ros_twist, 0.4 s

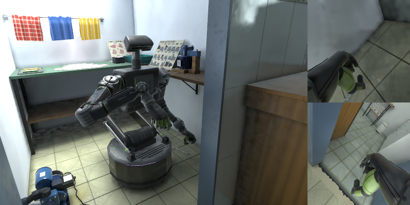R 471 -184 607, 1 0 -100, 99 14 1, 23, tips 17 21 106, 17 73 107, 6 44 74, -10 40 66, -21 39 60. L 209 366 182, -1 -1 -100, -43 -90 1, 14, tips 17 -27 106, 17 -68 108, 6 -43 74, -10 -40 66, -22 -39 59. Base. Camera 1093 -728 1027, -74 60 -32, 64 77 -3

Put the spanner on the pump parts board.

right_twist: {linear: {x: 0.000, y: 0.001, z: 0.001}, angular: {x: 0.00, y: 0.00, z: 0.00}}
right_gripper: {position: 0.024}
right_thumb: {thumb_x: 0.000, thumb_y: 0.000, thumb_z: 0.000}
right_index: {index_x: 0.000, index_y: 0.000, index_z: 0.000}
right_middle: {middle_x: 0.000, middle_y: 0.000, middle_z: 0.000}
right_ring: {ring_x: 0.000, ring_y: 0.000, ring_z: 0.000}
right_little: {little_x: 0.000, little_y: 0.000, little_z: 0.000}
left_twist: {linear: {x: -0.127, y: 0.094, z: -0.063}, angular: {x: -0.05, y: 0.03, z: 0.44}}
left_gripper: {position: 0.014}
left_thumb: {thumb_x: 0.000, thumb_y: 0.000, thumb_z: 0.000}
left_index: {index_x: 0.000, index_y: 0.000, index_z: 0.000}
left_middle: {middle_x: 0.000, middle_y: 0.000, middle_z: 0.000}
left_ring: {ring_x: 0.000, ring_y: 0.000, ring_z: 0.000}
left_little: {little_x: 0.000, little_y: 0.000, little_z: 0.000}
cmd_vel: {linear: {x: 0.000, y: 0.000}, angular: {z: 0.000}}
